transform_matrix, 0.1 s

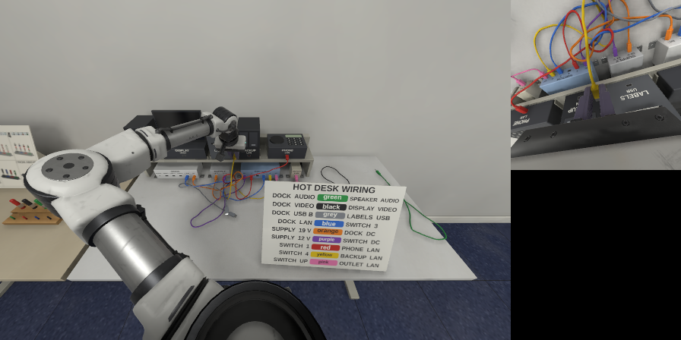R 829 89 191, 37 -3 -93, 9 100 0, 13. Base. Head 0 43. Camera 253 0 646, 73 0 -68, 0 -100 0
matrix: -0.924 0.088 0.373 0.829 0.081 0.996 -0.033 0.089 -0.375 0.000 -0.927 0.191; gripper: 0.013
base: 0.000 0.000 0.000
head: -0.001 0.751

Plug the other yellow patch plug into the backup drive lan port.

matrix: -0.927 0.002 0.374 0.841 0.001 1.000 -0.001 0.088 -0.374 0.000 -0.927 0.191; gripper: 0.000
